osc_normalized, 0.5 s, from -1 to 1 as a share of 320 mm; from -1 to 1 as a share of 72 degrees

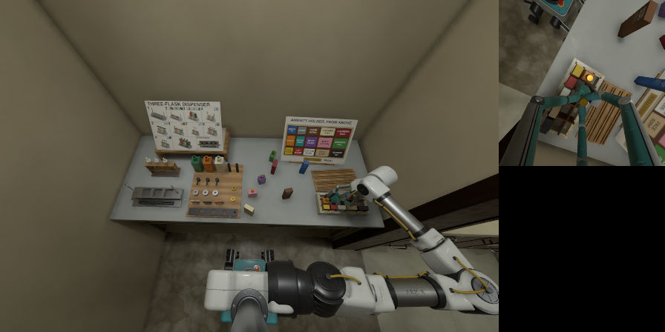R 420 -470 162, 11 10 -99, 99 1 11, 12, tips 0 -9 198, 12 8 199, -11 7 199. Base. Camera 52 -10 1100, 50 2 -87, 3 -100 -1

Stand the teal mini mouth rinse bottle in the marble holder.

[-0.001, 0.000, -0.026, 0.002, 0.002, -0.007, 0.85, 0.000, -0.005, 0.003, 0.000, 0.000, 0.000, 0.004, 0.002, 0.000, 0.000, 0.000, 0.000]
